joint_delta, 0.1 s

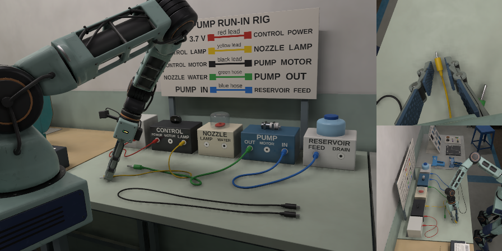R joints 15 67 57 102 -39 50 -87, 385 284 24, -33 27 -90, 63 78 0, 27. Torso joints 368. Base. Camera -161 -600 416, 70 67 -25, 68 -73 -6

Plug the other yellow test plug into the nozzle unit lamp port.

R500498496504496491505473 B500500500
